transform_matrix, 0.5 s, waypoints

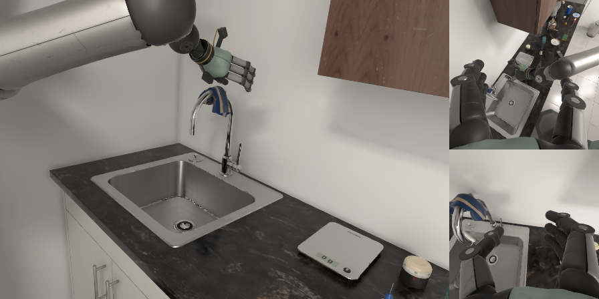R 721 -237 1339, 88 3 -48, 13 -98 17, 71, tips 0 -45 145, 23 44 147, 0 44 147, -23 43 147. L 541 -133 1646, 40 -68 -61, -89 -43 -11, 126, tips 0 76 145, 23 -74 147, 0 -74 147, -23 -74 147. Camera 16 -894 1478, 68 65 -34, 71 -70 8
right matrix: 0.465 0.130 0.876 0.721 0.211 -0.977 0.032 -0.237 0.860 0.170 -0.482 1.339; gripper: 0.071; thumb: 0.000 -0.045 0.145; index: 0.023 0.044 0.147; middle: 0.000 0.044 0.147; ring: -0.023 0.043 0.147
left matrix: 0.191 -0.894 0.404 0.541 -0.590 -0.434 -0.681 -0.133 0.785 -0.108 -0.610 1.646; gripper: 0.126; thumb: 0.000 0.076 0.145; index: 0.023 -0.074 0.147; middle: 0.000 -0.074 0.147; ring: -0.023 -0.074 0.147

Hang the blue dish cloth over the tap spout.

right matrix: 0.462 0.228 0.857 0.705 0.232 -0.964 0.131 -0.254 0.856 0.138 -0.498 1.338; gripper: 0.073; thumb: 0.000 -0.046 0.145; index: 0.023 0.045 0.147; ring: -0.023 0.044 0.146
left matrix: 0.191 -0.894 0.405 0.542 -0.590 -0.434 -0.681 -0.132 0.784 -0.109 -0.611 1.646
